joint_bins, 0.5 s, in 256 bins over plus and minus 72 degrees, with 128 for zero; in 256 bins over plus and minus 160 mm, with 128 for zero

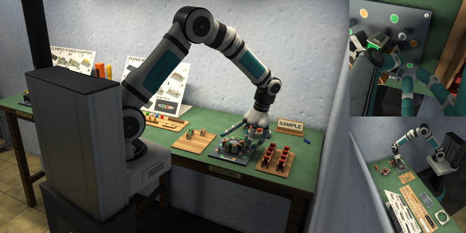R joints 25 35 95 5 60 98, 544 -207 63, -13 15 -98, -60 -80 -4, 25, tips 0 -20 146, 112 -37 130, 12 17 147, -12 16 146, -109 -36 133. Torso joints 630. Base. Camera -477 -632 644, 72 57 -40, 62 -78 0

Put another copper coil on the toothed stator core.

128 127 127 128 130 128 46 128 126 128 128 128 128 129 129 128 128 128 128 128 128 128 128 128 128 128
